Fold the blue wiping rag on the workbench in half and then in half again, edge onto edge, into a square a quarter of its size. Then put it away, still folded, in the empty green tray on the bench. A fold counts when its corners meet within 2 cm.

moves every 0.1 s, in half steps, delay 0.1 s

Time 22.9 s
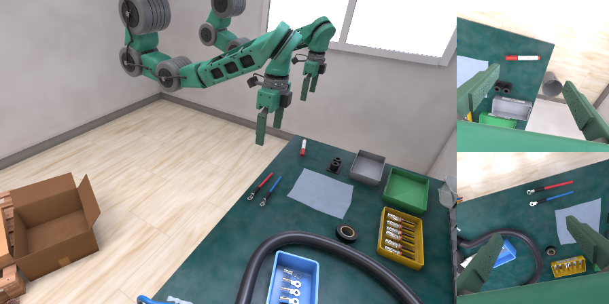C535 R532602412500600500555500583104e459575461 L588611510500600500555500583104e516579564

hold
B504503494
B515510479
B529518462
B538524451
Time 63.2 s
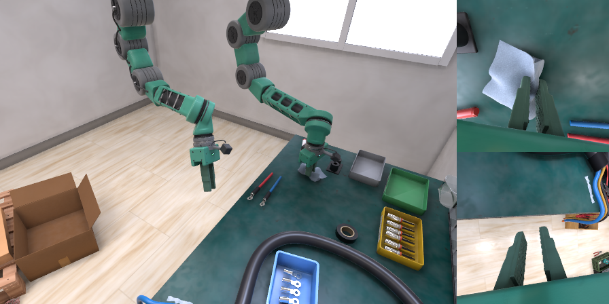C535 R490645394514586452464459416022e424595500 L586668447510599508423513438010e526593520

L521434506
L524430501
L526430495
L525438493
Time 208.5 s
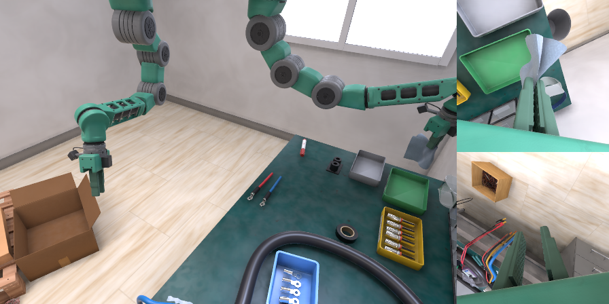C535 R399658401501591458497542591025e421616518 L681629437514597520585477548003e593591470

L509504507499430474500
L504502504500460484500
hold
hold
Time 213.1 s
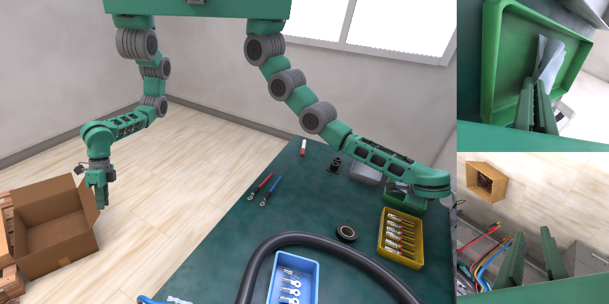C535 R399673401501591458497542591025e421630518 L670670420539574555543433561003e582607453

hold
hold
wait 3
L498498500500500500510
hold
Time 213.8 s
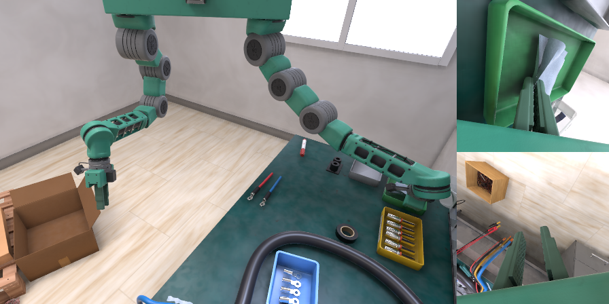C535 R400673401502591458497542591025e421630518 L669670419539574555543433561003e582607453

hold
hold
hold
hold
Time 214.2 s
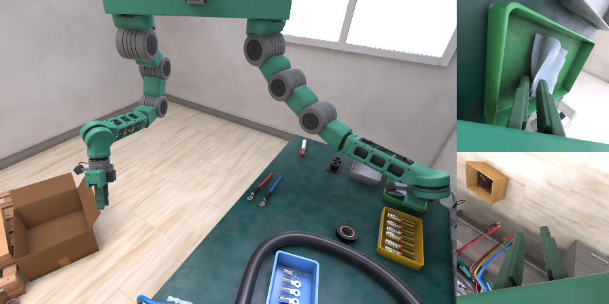C535 R399673401501591458497542591025e421630518 L669670419539574555543433561013e582607454

L500498498500500500503
L497492494
L493484487
L488474481
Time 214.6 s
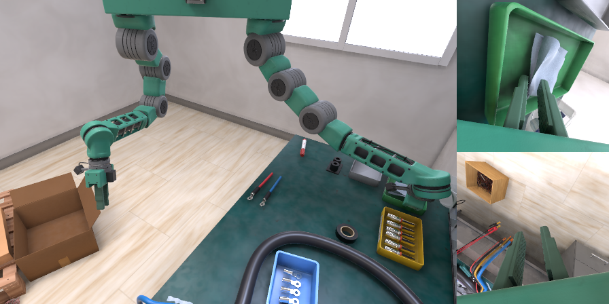C535 R400673401501591458497542591025e421630518 L669668418539574555543433561016e581607453

L486468479
L488460485494500505500
L491456495487500509500
L499452508481500514500
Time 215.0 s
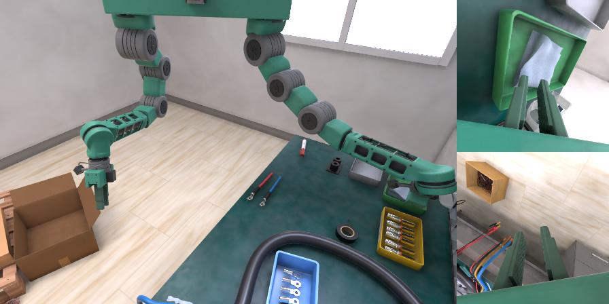C535 R399673401501591458497542591025e421630518 L666661415537578551545437563016e580608453

L504458516480500516500
L505474513485500512500
L503488506
hold
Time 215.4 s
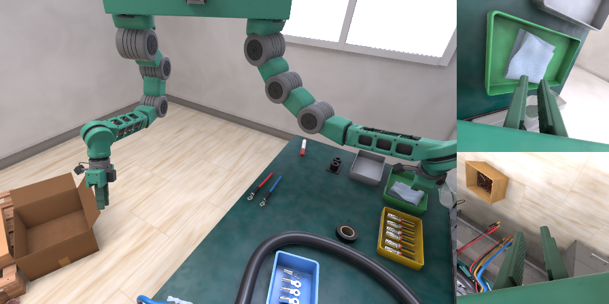C535 R400673401502591458497542591025e421630518 L667655417531585543549447569016e581609457

hold
hold
L510506519489500507484
L518514540478500517500
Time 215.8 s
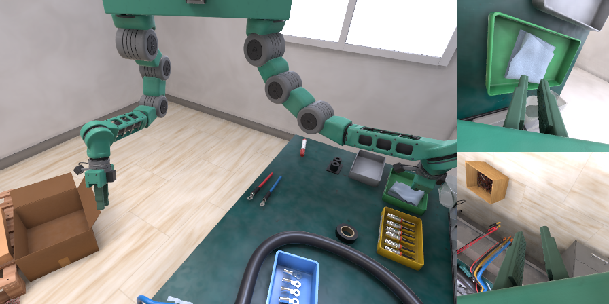C535 R399673401501591458497542591025e421630518 L667655418529586541550449570016e581610458

L529526561470498521500
L531538567468500522500
L527548563470500521500
L522552554474500519500
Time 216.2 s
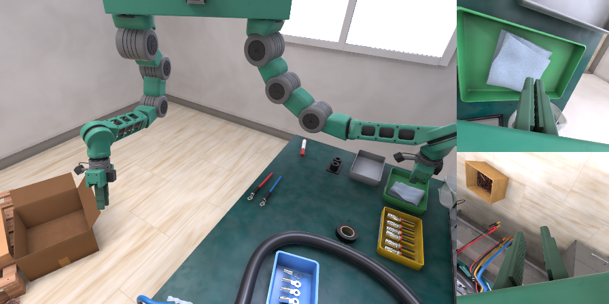C535 R400673401502591458497542591025e421630518 L673662430516596523556472578000e585614469

L516550540481500512500
L513544527490500505500
L505534511
L502526504
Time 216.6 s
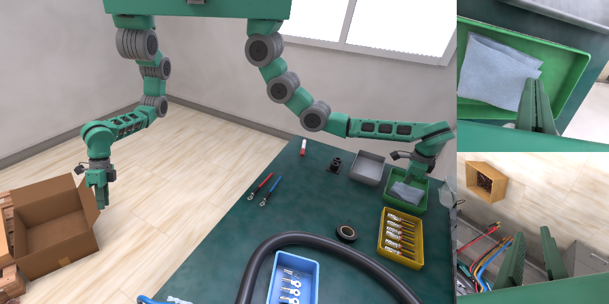C535 R399673401502591458497542591025e421630518 L675671436510598514557483580000e587616474

L502514500
L500510502500500500500
L500504500
hold
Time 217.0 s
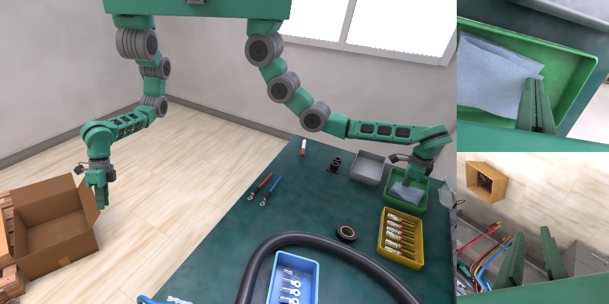C535 R400673401501591458497542591025e421630518 L676673436510598514557483580000e587617474

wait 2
L496502500
L492502503
L488502503
L486502504
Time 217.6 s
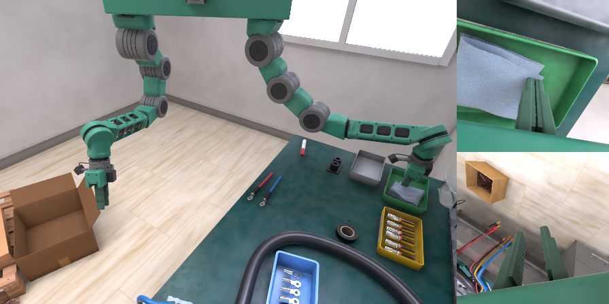C535 R400673401501591458497542591025e421630518 L675673437510598514557483580000e586618475

L486502502
L488502501
hold
hold
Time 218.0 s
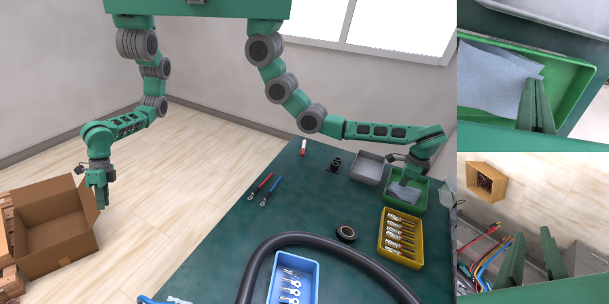C535 R400673401501591458497542591025e421630518 L673673437510598514557482580000e584619475

hold
L502502500
L506502499
L510502497
L512502497
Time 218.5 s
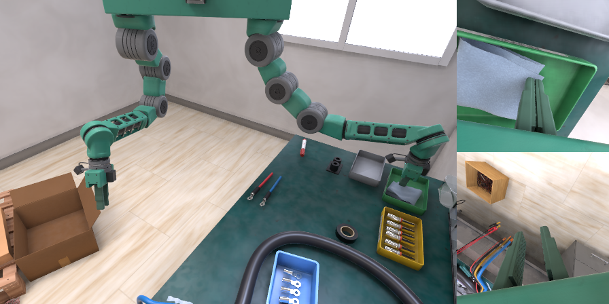C535 R399673401502591458497542591025e421630518 L673673437510598514557483580000e585618475

L510502499
L506500499
L502494500
L500486500498500500531
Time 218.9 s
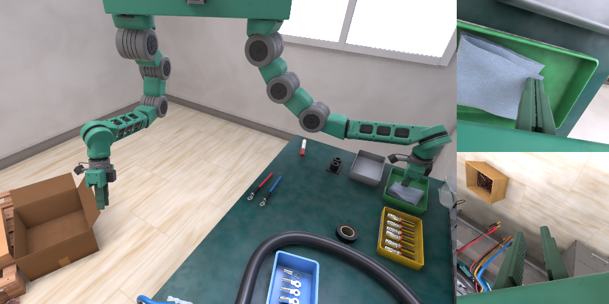C535 R399673401501591458497542591025e421630518 L675673436510598514557483580000e587617474

L490470499492496505500
L478460498487490507500
L465464496483486510500
L457482497481486512500
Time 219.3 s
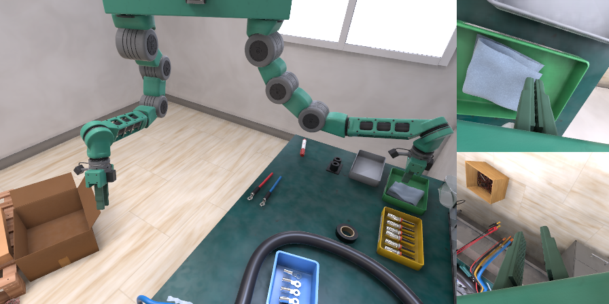C535 R400673401502591458497542591025e421630518 L671666436505600507553491584008e585618476

L459500496481488512500
L467508496485492510500
L479514496491496507500
L490512497
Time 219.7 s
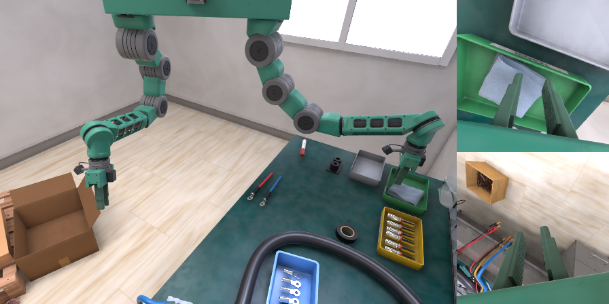C535 R399673401501591458497542591025e421630518 L664667435499600497548503588031e582622479

L496510500
hold
hold
hold
L502510500
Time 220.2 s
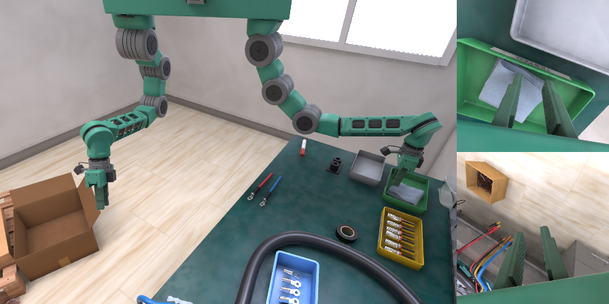C535 R399673401501591458497542591025e421630518 L664668435498600497548504588031e582622480

L500520500
L500524500
L500518500
L500512500
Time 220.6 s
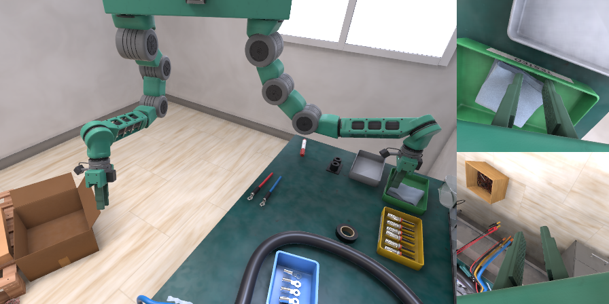C535 R399673401501591458497542591025e421630518 L664672435498600497548504588031e582623480

hold
hold
hold
L498506500500500500505
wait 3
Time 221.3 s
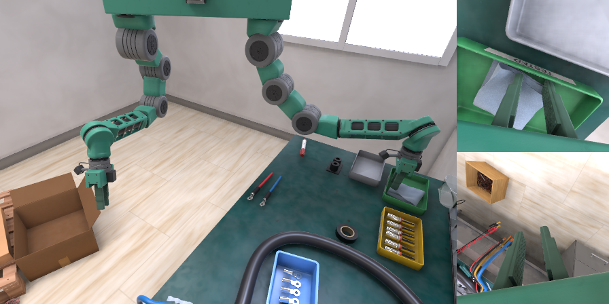C535 R400673401502591458497542591025e421630518 L664672435499600496548504588031e582623480

hold
hold
L496508502502500502505
L496508500
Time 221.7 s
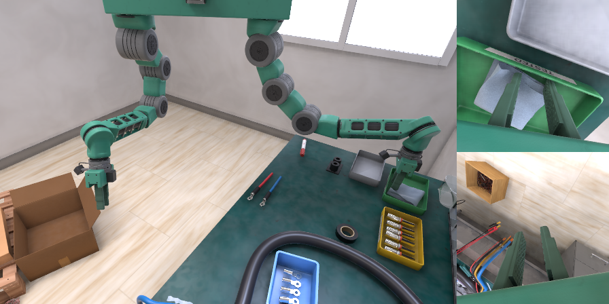C535 R400673401502591458497542591025e421630518 L664672435499600496548504588036e582623480

L494508499500500502506
L494508499
L494508499
L494508497
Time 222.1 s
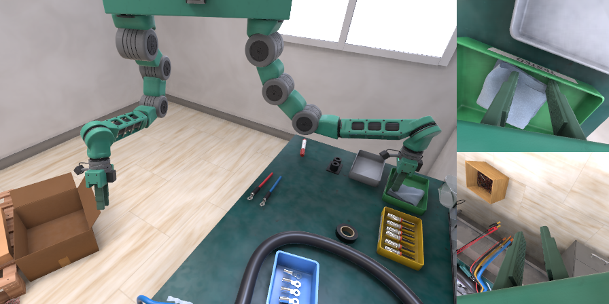C535 R400673401502591458497542591025e421630518 L664672434499600496548504588044e582623479

hold
hold
hold
L494500499
L494490499
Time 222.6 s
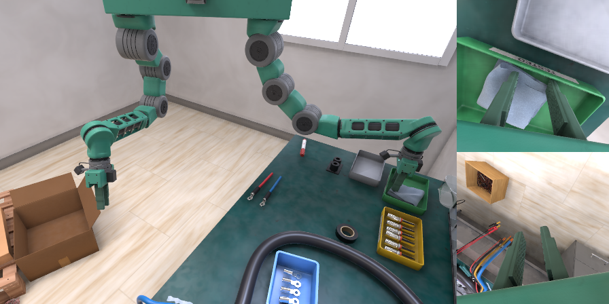C535 R400673401502591458497542591025e421630518 L664672434499600497548504588044e582623479

L496468500
L498442500500500500500
L492418503
L481408506
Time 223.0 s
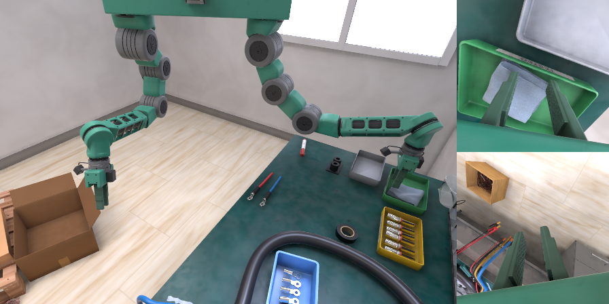C535 R399673401501591458497542591025e421630518 L663664434498600497548504588044e582621479

L465408512
L454416517
L448430518
L448446518
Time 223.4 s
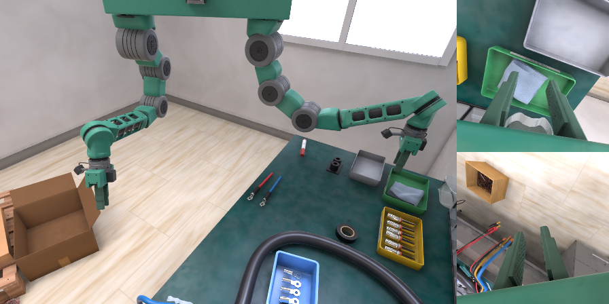C535 R400673401501591458497542591025e421630518 L656646436499600496548504588044e578618480

L446456520
L448462520
L450468520
L464480516
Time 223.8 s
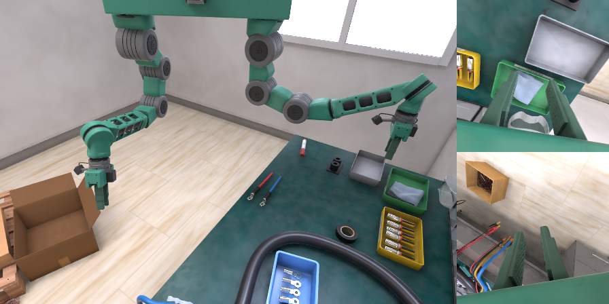C535 R399673401501591458497542591025e421630518 L645638440499600496548504588044e569610485

L481490508
hold
hold
hold
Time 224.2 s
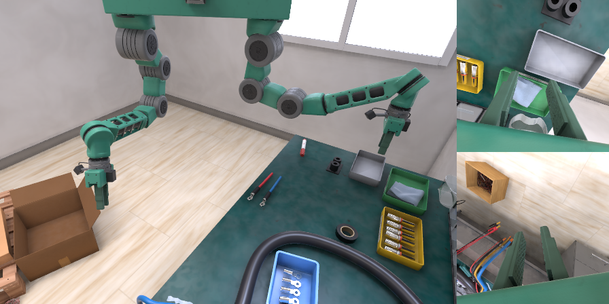C535 R400673401501591458497542591025e421630518 L642636441498600497548504588044e567609486

hold
hold
hold
hold
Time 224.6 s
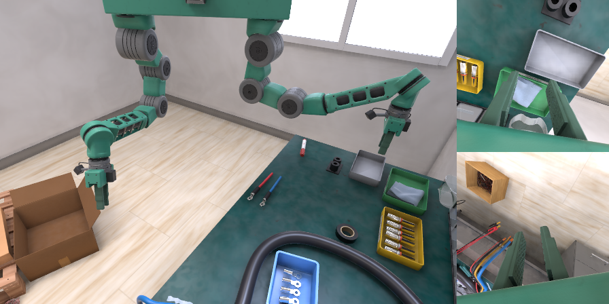C535 R399673401501591458497542591025e421630518 L642636442498600497548504588044e567609486

hold
hold
hold
hold
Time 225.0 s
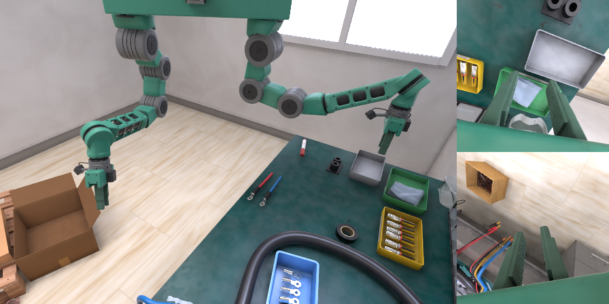C535 R399673401501591458497542591025e421630518 L642636442498600497548504588044e567609486

hold
hold
hold
hold
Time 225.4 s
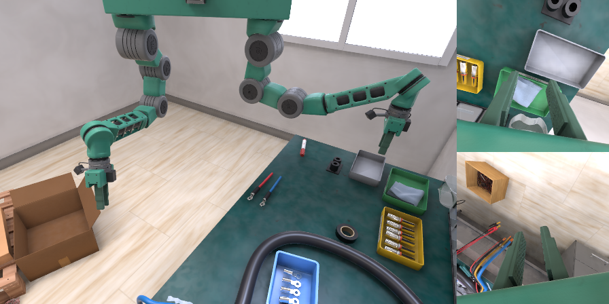C535 R399673401501591458497542591025e421630518 L642636442498600497548504588044e567609486

done
